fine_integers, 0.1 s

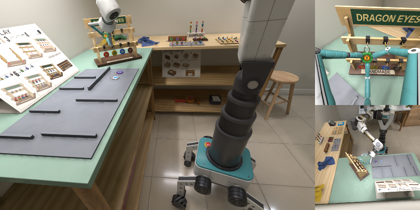R 794 -182 984, 65 -55 -52, -76 -51 -41, 28, tips 0 -20 166, 17 11 166, -18 11 166. Base. Camera 145 608 1143, 31 -75 -58, -93 -35 -5
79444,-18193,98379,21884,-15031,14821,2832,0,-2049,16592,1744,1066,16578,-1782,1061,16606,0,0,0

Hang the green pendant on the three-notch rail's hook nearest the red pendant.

79742,-18668,98595,21679,-15138,15017,1343,0,-1148,16162,347,458,15874,-290,284,15756,7,-9,1
